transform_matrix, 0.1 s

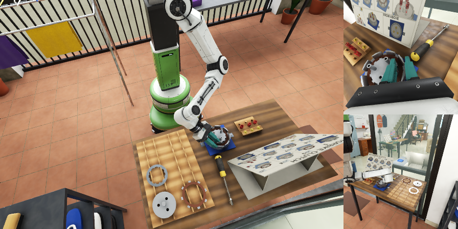R 763 39 62, 56 57 -60, 71 -70 0, 25. Base. Camera 1072 -222 884, -55 10 -83, 28 96 -7
matrix: 0.420 0.712 0.562 0.763 0.431 -0.702 0.567 0.039 0.799 0.004 -0.602 0.062; gripper: 0.025
base: 0.000 0.000 0.000

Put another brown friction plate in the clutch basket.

matrix: 0.420 0.713 0.561 0.763 0.430 -0.701 0.568 0.039 0.799 0.003 -0.601 0.069
